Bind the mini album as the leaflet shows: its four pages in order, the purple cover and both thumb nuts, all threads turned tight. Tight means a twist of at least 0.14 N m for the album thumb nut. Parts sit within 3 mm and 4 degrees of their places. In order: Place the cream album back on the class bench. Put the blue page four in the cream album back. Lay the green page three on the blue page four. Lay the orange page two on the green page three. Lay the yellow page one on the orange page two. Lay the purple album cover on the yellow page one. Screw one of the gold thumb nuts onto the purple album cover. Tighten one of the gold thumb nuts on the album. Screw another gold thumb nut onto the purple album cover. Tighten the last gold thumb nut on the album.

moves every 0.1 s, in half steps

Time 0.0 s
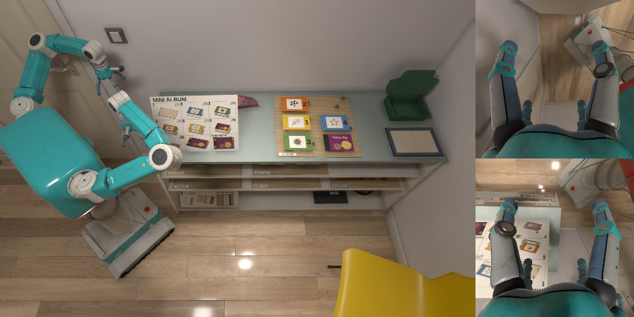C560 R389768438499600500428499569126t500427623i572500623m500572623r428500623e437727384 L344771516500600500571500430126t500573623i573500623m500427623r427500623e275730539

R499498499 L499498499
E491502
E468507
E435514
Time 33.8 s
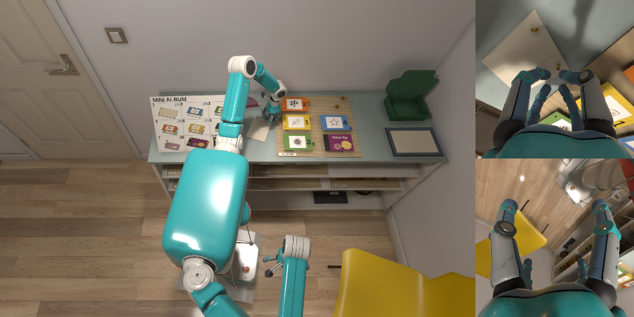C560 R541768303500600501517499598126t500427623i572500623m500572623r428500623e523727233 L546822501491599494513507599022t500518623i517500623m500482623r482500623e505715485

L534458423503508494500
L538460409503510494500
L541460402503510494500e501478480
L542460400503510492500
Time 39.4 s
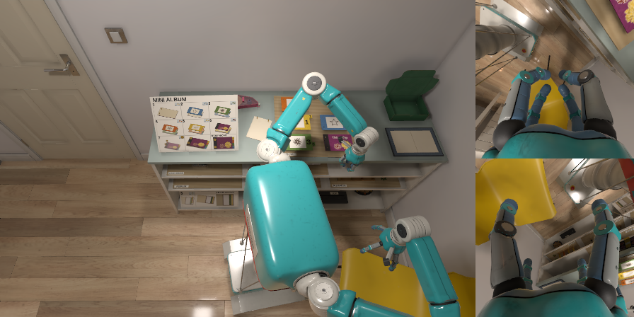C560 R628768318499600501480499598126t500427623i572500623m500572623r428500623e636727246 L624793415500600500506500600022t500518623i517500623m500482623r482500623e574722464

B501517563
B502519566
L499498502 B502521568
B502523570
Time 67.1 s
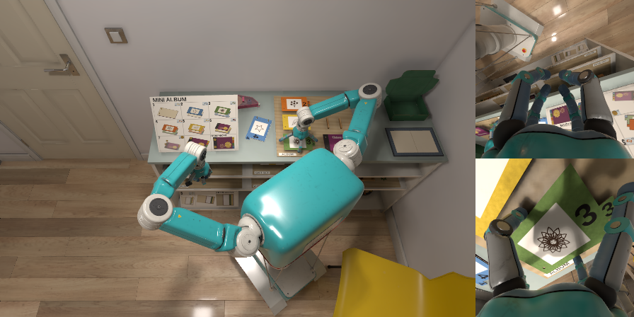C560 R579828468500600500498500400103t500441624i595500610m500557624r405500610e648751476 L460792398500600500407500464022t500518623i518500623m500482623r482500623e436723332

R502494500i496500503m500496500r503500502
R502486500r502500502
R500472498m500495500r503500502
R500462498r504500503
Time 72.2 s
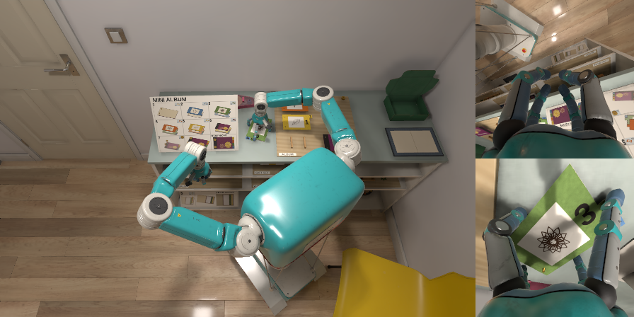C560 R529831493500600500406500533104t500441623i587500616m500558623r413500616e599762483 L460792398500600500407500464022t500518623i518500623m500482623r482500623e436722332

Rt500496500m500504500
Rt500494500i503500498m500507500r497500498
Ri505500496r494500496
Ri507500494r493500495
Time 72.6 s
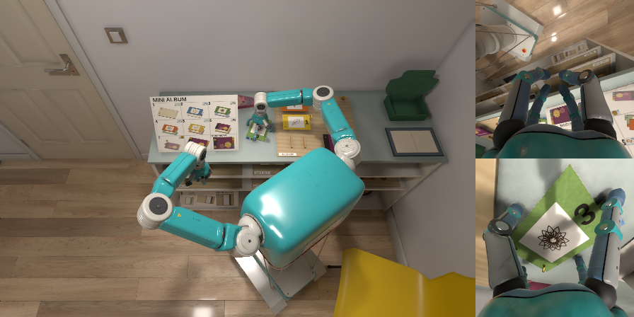C560 R528831493500600500406500533117t500434623i588500615m500564623r410500613e599762483 L460792398500600500407500464022t500518623i518500623m500482623r482500623e436722332

Ri507500495r494500495
R502494500i506500495m500501500r496500496
R502488498i506500495
R502480500i504500496r498500498
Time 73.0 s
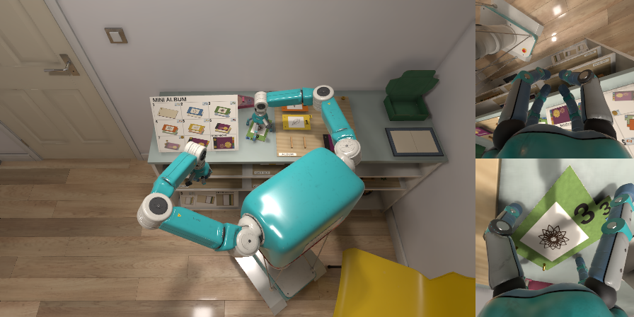C560 R529830493500600500406500533118t500434623i593500611m500566623r405500609e599761483 L460792398500600500407500464022t500518623i518500623m500482623r482500623e436722332

R506470504500496500500
R513464509500486500500t500502500m500498500
R530462520500470500500t500505501i499500501m500494502r500500501
R544466531498454500500t500501500i501500499m500499500r499500500
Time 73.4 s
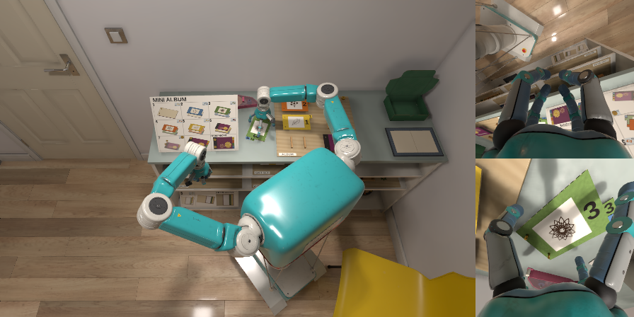C560 R532823496500600500403500522115t500436623i595500609m500564623r404500608e603758484 L460793398501600500407500464022t500518623i518500623m500482623r482500623e436722332

R557474542498440500500
R566482547500434498500i501500499
R570488551500430498500e550484500
R570494551498428500500
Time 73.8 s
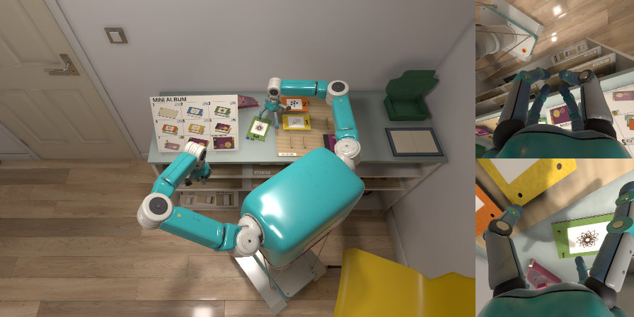C560 R547819507500600500405500468116t500435623i596500608m500564623r403500608e614755484 L460792398500600500407500464022t500518623i518500623m500482623r482500623e436722332

R568496551498430500500
R570498551500428500500
R568498551500428500500
R568498549500430500500
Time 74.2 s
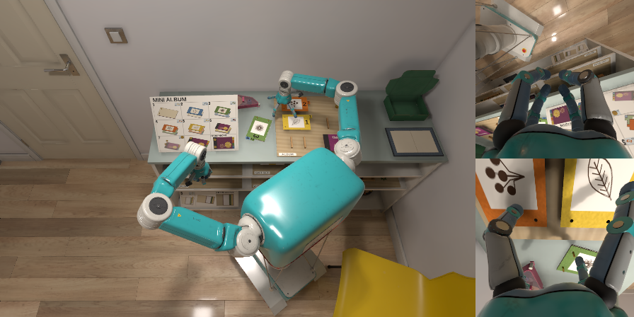C560 R560819517500600500430500429116t500435623i596500608m500564623r404500608e624755484 L460792398500600500407500464022t500518623i518500623m500482623r482500623e436722332

R568496549500430500500
R568496549500430500500
R564496547500432500500
R557498542500438500500
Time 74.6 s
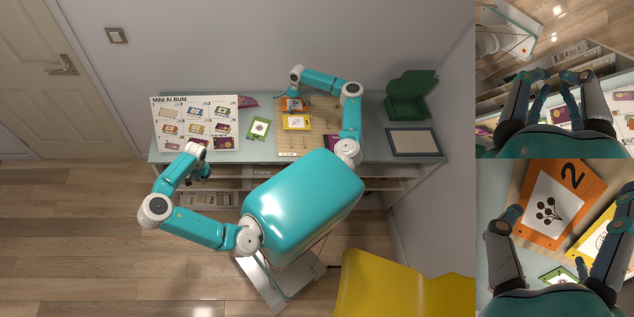C560 R574819528500600500474500403116t500435623i596500608m500564623r404500608e630755482 L460792398500600500407500464022t500518623i518500623m500482623r482500623e436722332

R542496531500454500500e510494497
R527496518500472500500
R513496509500486500500
hold
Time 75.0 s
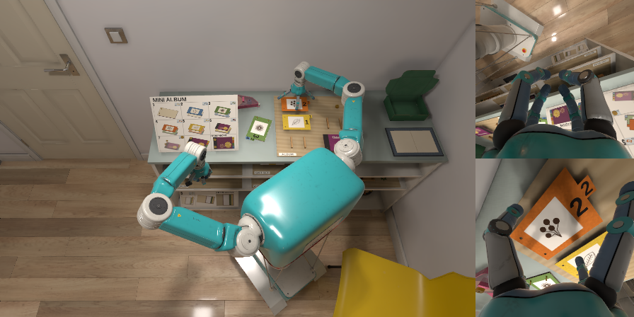C560 R581819534500600500498500400116t500435623i596500608m500564623r404500608e631755482 L460792398500600500407500464022t500518623i518500623m500482623r482500623e436722332

hold
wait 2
R502502500
R502510502t500502500
R502520502t500505500i498500502m500494501r501500501
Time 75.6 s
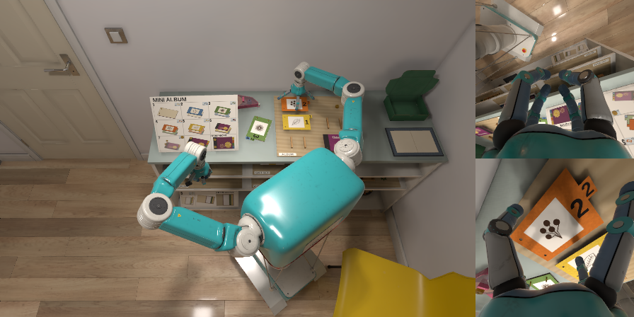C560 R581821534500600500498500400115t500436623i596500608m500564623r404500608e631755482 L460792398500600500407500464022t500518623i518500623m500482623r482500623e436722332

R502526500t500502500i500500501m500498500r501500500
R500528500t500503501i499500501m500495501r501500501
R500524500t500499500i501500500m500501500r499500499
R502518500
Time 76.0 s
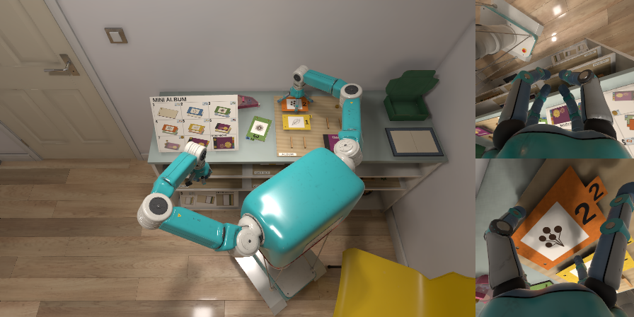C560 R581827534500600500498500400108t500439624i595500610m500561624r406500610e630758482 L460792398500600500407500464022t500518623i518500623m500482623r482500623e436722332

R502510498i502500498m500502499r498500498
R500504498i501500499
hold
Rr498500498
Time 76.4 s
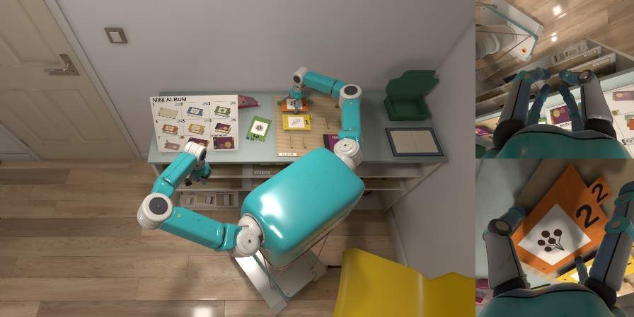C560 R581829534500600500498500400111t500438623i596500609m500562623r406500610e630759482 L460792398500600500407500464022t500518623i518500623m500482623r482500623e436722332

Rt500505500m500496500r498500498
Rt500503500m500496501
Rt500504500i496500503m500494501r501500500
Rt500499500i501500500m500499500r498500498
Rt500502500i498500502m500495500r499500499
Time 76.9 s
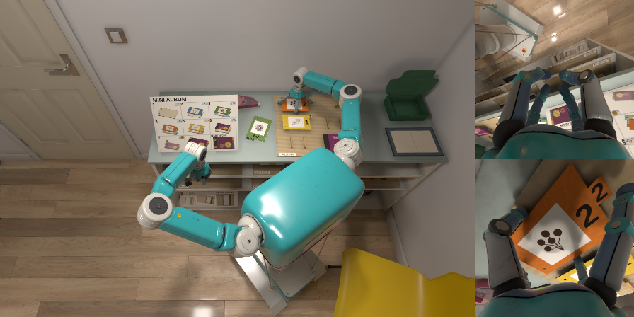C560 R581829534500600500498500400104t500441623i595500610m500558624r408500612e630759482 L460792398500600500407500464022t500518623i518500623m500482623r482500623e436722332

Ri497500503r499500499
Rt500503500i495500504m500495500r501500500
Rt500504500i496500503m500495500
Rm500495500
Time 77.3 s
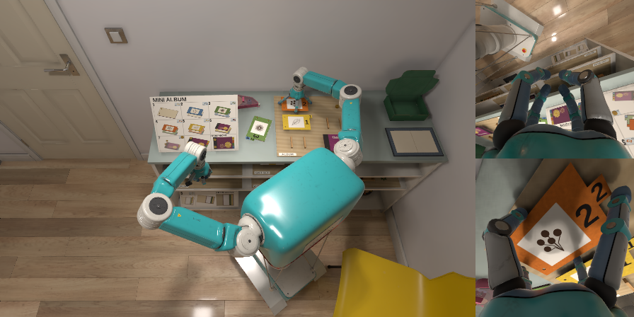C560 R581829534500600500498500400102t500442623i591500613m500556623r411500614e630759482 L460792398500600500407500464022t500518623i518500623m500482623r482500623e436722332

R502490500t500505500i497500502m500495500r498500499
R502484500t500504501i496500502
R500472498t500503501i497500502m500496501
R500462498t500502500i501500500m500497500r498500498
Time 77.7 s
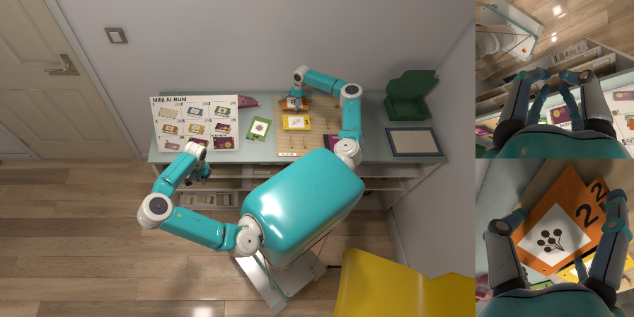C560 R581825534500600500498500400101t500442623i587500615m500557623r409500613e630758482 L460792398500600500407500464022t500518623i518500623m500482623r482500623e436722332

R502462498t500502500i503500498r498500498
R502470498t500501500i503500498m500498500
R500484498i504500497r499500499
Rr499500499
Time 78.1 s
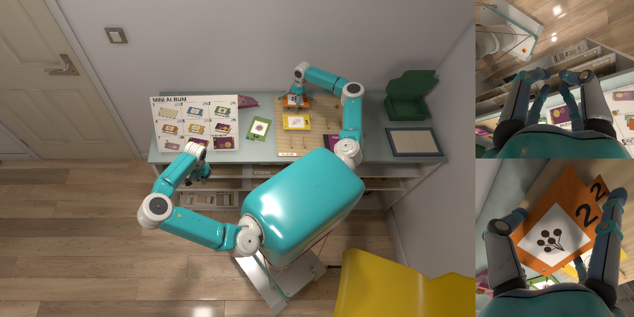C560 R581820534500600500498500400102t500441623i589500615m500557623r408500612e631755482 L460792398500600500407500464022t500518623i518500623m500482623r482500623e436722332

Ri506500495r499500499
Rt500501500r498500499
R500496498500502500500m500499500
R493496492500508500500r499500499
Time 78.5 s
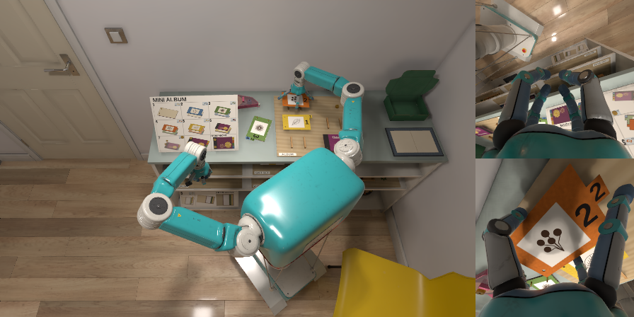C560 R580820534500600500496500400103t500441623i593500612m500557623r406500610e631756482 L460792398500600500407500464022t500518623i518500623m500482623r482500623e436722332

R483496485500518500500
R468496474502534500500r499500499
R455494463502546500500r499500499
R449494458500554500500e480492505
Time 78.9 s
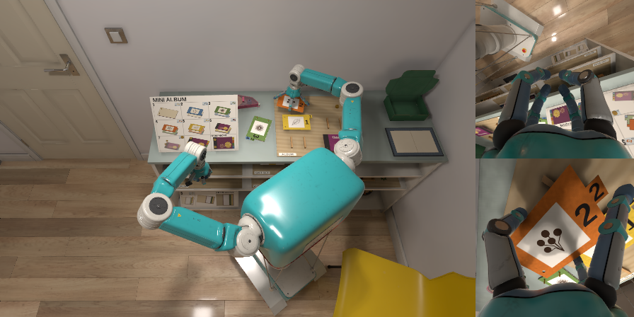C560 R573820528500600500469500405103t500441623i593500612m500557623r406500610e630755482 L460792398500600500407500464022t500518623i518500623m500482623r482500623e436722332

R445496456500558500500
R445496456502560500500
R445498454500560500500
R446496454500560500500
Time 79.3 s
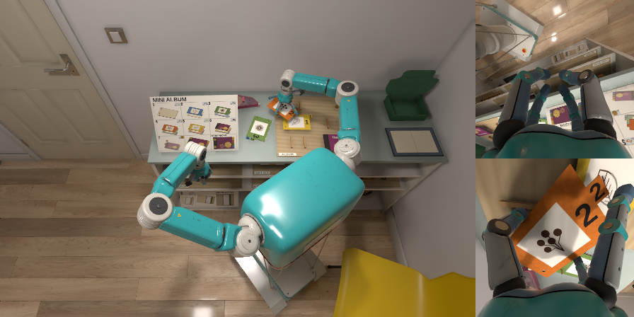C560 R560820518500600500431500427103t500441623i593500611m500557623r406500610e625755483 L460792398500600500407500464022t500518623i518500623m500482623r482500623e436722332

R445498454500560500500
R445496456500558500500
R443496456500558500500e462498503
R445498454502560500500e458496503
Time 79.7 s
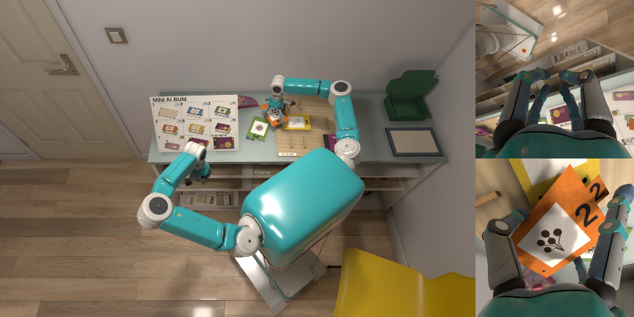C560 R548819508500600500407500463103t500441623i593500611m500557623r406500610e617755484 L460792398500600500407500464022t500518623i518500623m500482623r482500623e436722332

R445500454502560500500
R445502454500560502500
R445504456500558502500
R449506458502556500500
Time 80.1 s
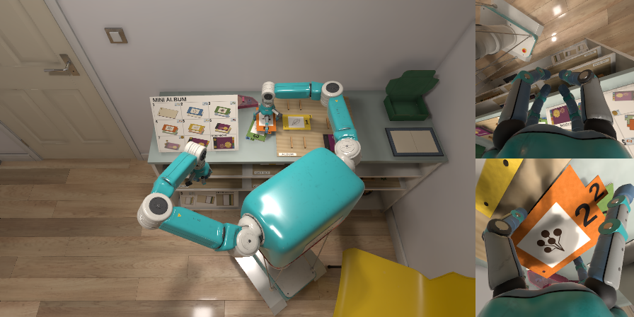C560 R537820500500600500400500502103t500441623i593500611m500557623r406500610e608756484 L460792398500600500407500464022t500518623i518500623m500482623r482500623e436722332

R453508461502552500500
R464506471500540502500
R476502480500526502500
R489500489500514500500
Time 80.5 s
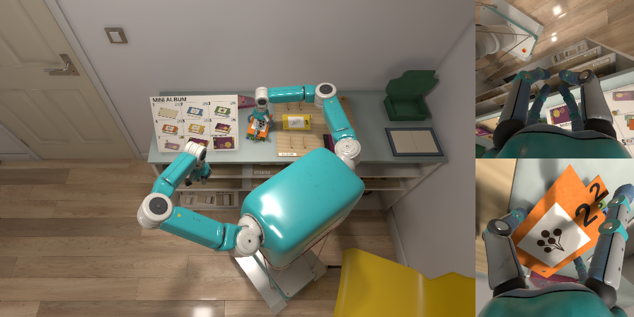C560 R529822493500600500405500533103t500441623i593500611m500557623r406500610e601758484 L460792398500600500407500464022t500518623i518500623m500482623r482500623e436722332

hold
hold
hold
R502500500
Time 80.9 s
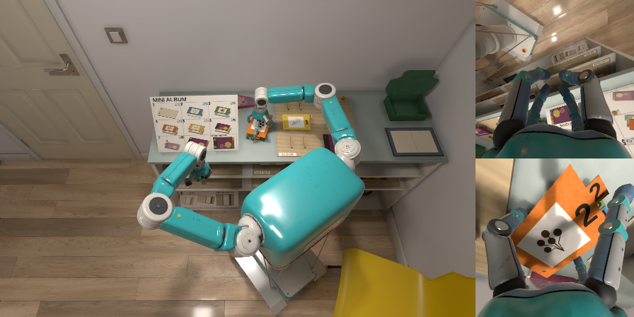C560 R529822493500600500406500533103t500441623i593500611m500557623r406500610e600758484 L460792398500600500407500464022t500518623i518500623m500482623r482500623e436722332

R500506500
R500512500
R502516500
R502518500
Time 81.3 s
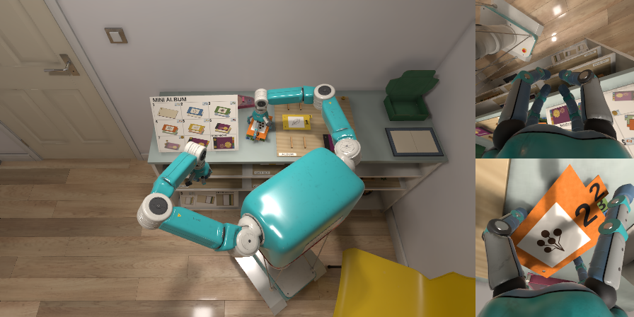C560 R529826493500600500406500533103t500441623i593500611m500557623r406500610e600760484 L460792398500600500407500464022t500518623i518500623m500482623r482500623e436722332

R500518498
R500516498e496504498
R502514500e498502500
R502508500
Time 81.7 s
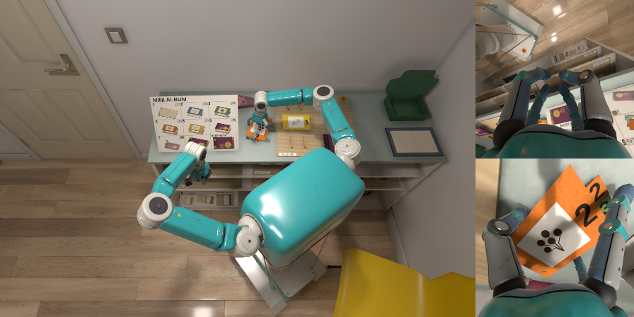C560 R529830493500600500406500533103t500441623i593500611m500557623r406500610e599761483 L460793398500600500407500464022t500518623i518500623m500482623r482500623e436722332

R502506498
hold
hold
hold
Ri501500499m500499500
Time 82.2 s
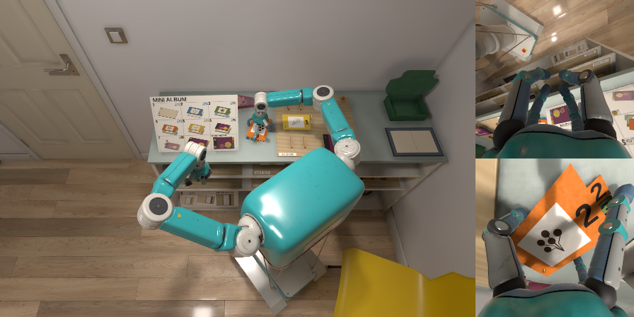C560 R529831493500600500406500533103t500441623i593500612m500557623r406500610e599762483 L460792398500600500407500464022t500518623i518500623m500482623r482500623e436722332

Rt500501500i501500500m500500501
R500494498t500498500m500502500
Rt500497500m500503500
Rt500495500i501500500m500504500
R502498500t500493500m500508500
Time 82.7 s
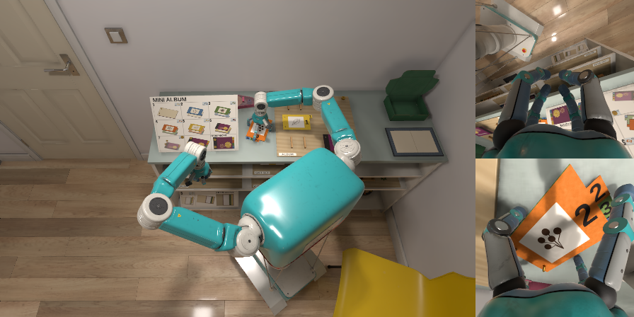C560 R529830493500600500406500533108t500439623i593500611m500560623r406500610e599761483 L460792398500600500407500464022t500518623i518500623m500482623r482500623e436722332

Rt500495500i502500499m500506500r499500499
Rr498500499
Ri503500498
R502492498
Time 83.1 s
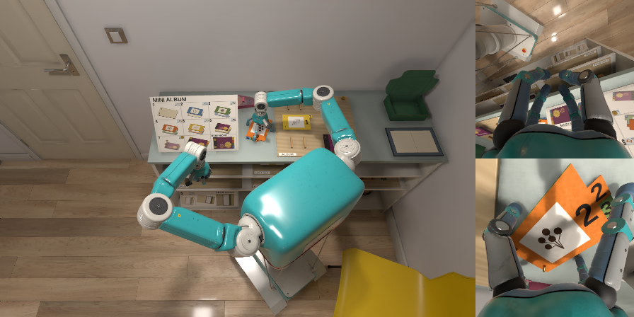C560 R529830493500600500406500533119t500434623i594500610m500566623r404500609e599761483 L460792398500600500407500464022t500518623i518500623m500482623r482500623e436722332

R502486498t500501500
R502476500500498500500i501500499
R506466500500492500500t500501500m500499500
R520460503500480500500t500501500
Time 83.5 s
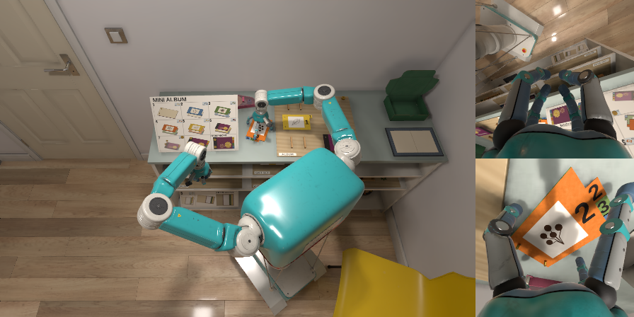C560 R529826493500600500405500531118t500434623i595500610m500566623r404500609e600759484 L460793398500600500407500464022t500518623i518500623m500482623r482500623e436722332

R538462503500462500500
R553470506500446500500
R561480508498436500500
R567488509498432500500
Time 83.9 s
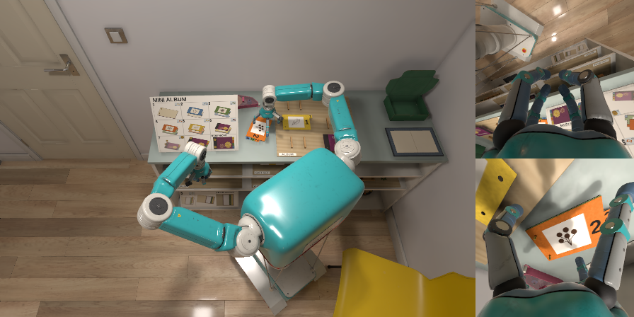C560 R540820495500600500400500494116t500435623i595500610m500565623r404500609e611756485 L460792398501600500407500464022t500518623i518500623m500482623r482500623e436722332

R567492509500430500500e558486498
R567496509500430498500e560482494
R567496509500428498500
R567498507498430500500
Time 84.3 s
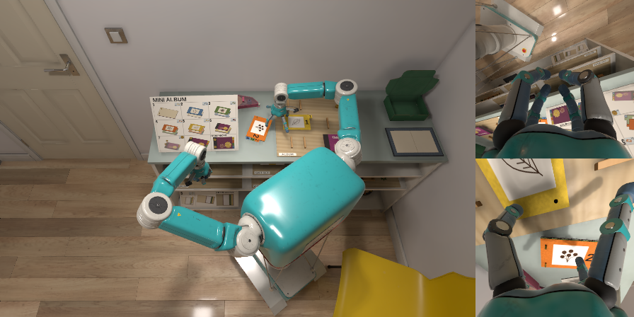C560 R552819497500600500413500450116t500435623i595500610m500565623r404500609e624752483 L460792398501600500407500464022t500518623i518500623m500482623r482500623e436721332

R567498507498428500500
R565496509500430500500
R567496509500430500500
R567498509500430498500
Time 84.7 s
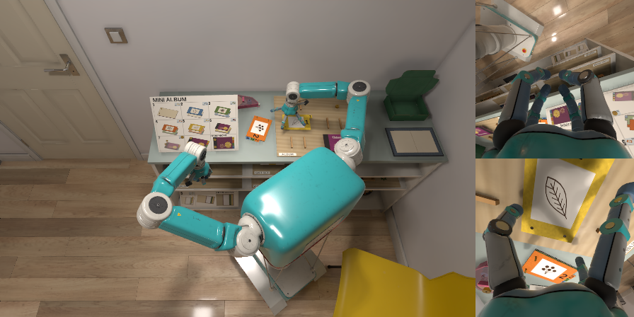C560 R568819499500600500456500410116t500435623i595500610m500565623r404500609e637751480 L460793398501600500407500464022t500518623i518500623m500482623r482500623e436721333

R563496507500434498500
R549496506498448500500
R532496504498464500500
R520498501500478500500
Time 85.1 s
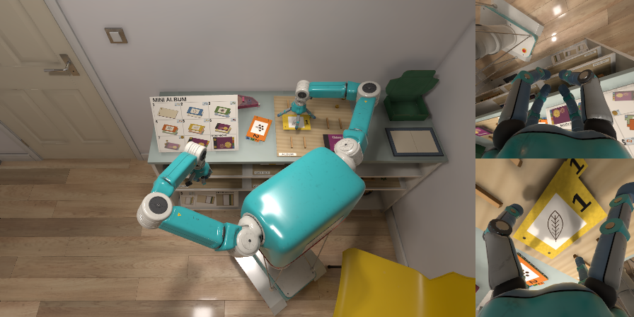C560 R579819501500600500494500400116t500435623i595500610m500565623r404500609e646749476 L460792398500600500407500464022t500518623i518500623m500482623r482500623e436721333

hold
R502496500
hold
Re500510500 Le500512496
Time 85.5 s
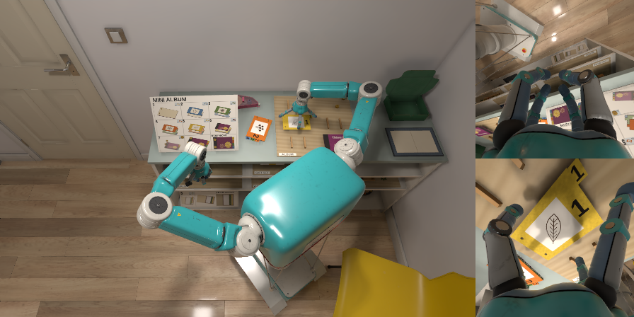C560 R580819501500600500498500400116t500435623i595500610m500565623r404500609e647748476 L460792398500600500407500464022t500518623i518500623m500482623r482500623e436721332

R500502500
R502506500m500499500
R502512502t500502501i501500499m500495501
R504524500t500504501i499500501m500493502r503500502
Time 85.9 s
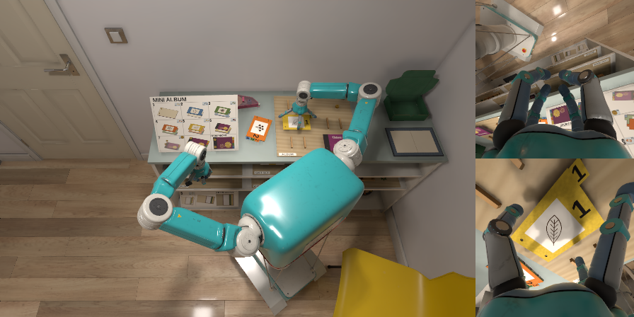C560 R580821501500600500498500400115t500435623i595500610m500564623r404500609e647750476 L460792398500600500407500464022t500518623i518500623m500482623r482500623e436722332

R502528500t500502501i501500499m500496501r501500500
R502528500t500503500i499500500m500496500r503500502
R502522498t500500499i502500498m500500499r498500499
R500512498t500502500i500500499m500497500r500500501
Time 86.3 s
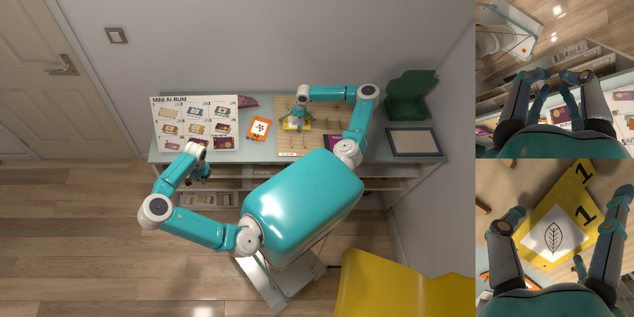C560 R580827502500600500498500400106t500439624i592500612m500559624r406500610e646753477 L460792398500600500407500464022t500518623i518500623m500482623r482500623e436722332

R500506498t500498499i503500497m500504499r498500498
hold
Ri506500495
Rt500505500i505500496m500497500
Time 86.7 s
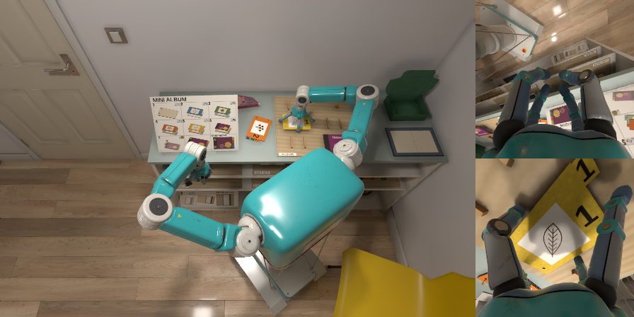C560 R580828501500600500498500400111t500437623i592500612m500562623r407500611e646754477 L460792398500600500407500464022t500518623i518500623m500482623r482500623e436722332

Rt500506501i503500497m500494501r498500498
Rt500505500i502500498m500496500r497500497
Rt500503501i500500499m500496501r497500497
Rt500503500i497500503m500496500r499500499
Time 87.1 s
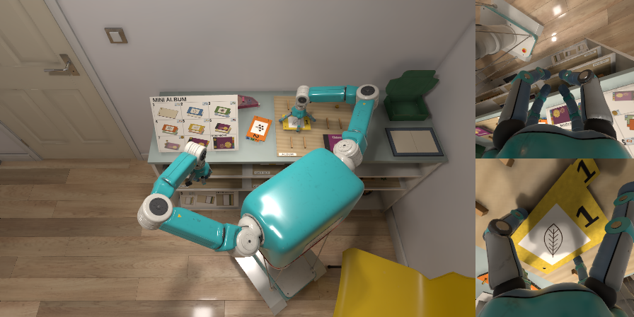C560 R580828501500600500498500400103t500442624i595500609m500558623r408500612e646754477 L460792398500600500407500464022t500518623i518500623m500482623r482500623e436722332

Ri495500504m500495501r499500500
R500496500t500503500r501500500
R500492500t500504500i496500503m500495500
R500484498i496500503r502500501
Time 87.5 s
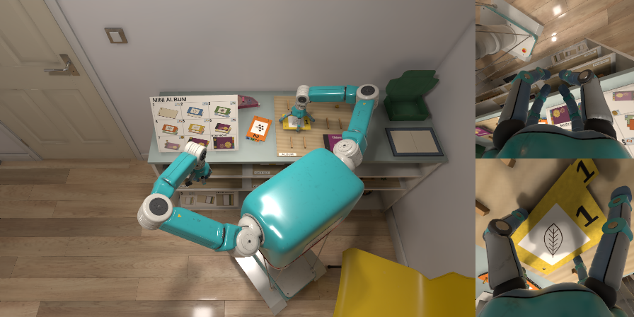C560 R580828502500600500498500400102t500443623i590500613m500558623r410500613e646754477 L460792398500600500407500464022t500518623i518500623m500482623r482500623e436722332

R502470498i496500503r504500503
R502462498r503500502
R500464500
R500474500m500494501r502500501
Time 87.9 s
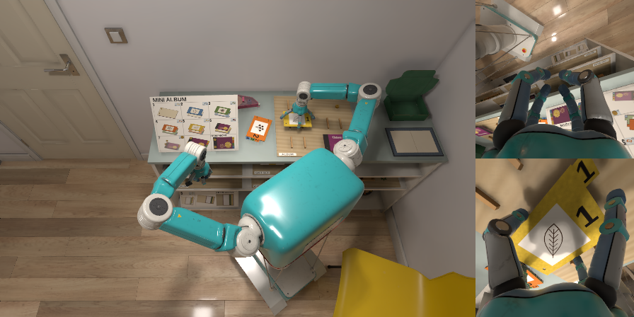C560 R580821502500600500498500400102t500443623i587500616m500558623r413500615e647751476 L460792398500600500407500464022t500518623i518500623m500482623r482500623e436722332

R502486500
hold
hold
R498496498500502500500
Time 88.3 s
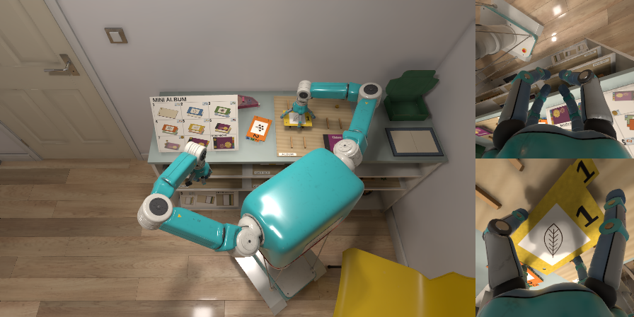C560 R580820502500600500498500400102t500443623i587500616m500558623r414500615e647750476 L460792398500600500407500464022t500518623i518500623m500482623r482500623e436722332

R492496497500510500500
R482496497500518500500
R468496494500534500500
R455496491500548500500
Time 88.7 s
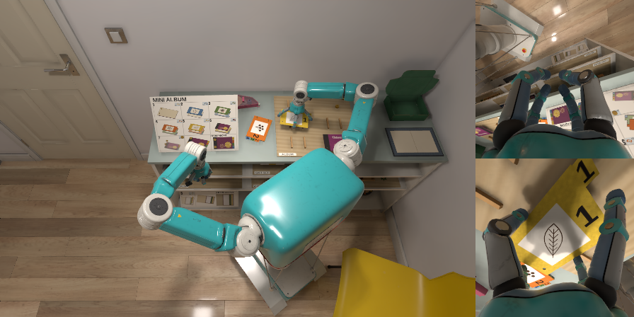C560 R575820501500600500478500402102t500443623i587500616m500558623r414500615e644751477 L460792398500600500407500464022t500518623i518500623m500482623r482500623e436722332

R449496490502554500500
R447496490502556500500e457504517
R445496490502558500500
R445496490500558500500
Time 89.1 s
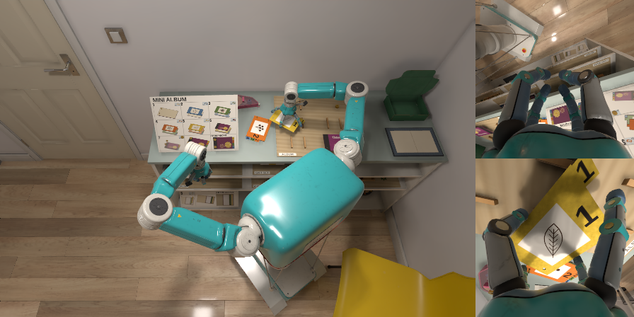C560 R563819499500600500440500420102t500443623i587500616m500558623r414500615e634753481 L460792398500600500407500464022t500518623i518500623m500482623r482500623e436722332

R445498490500560500500
R445498490502560502500
R445496490502558502500
R445496490500558500500
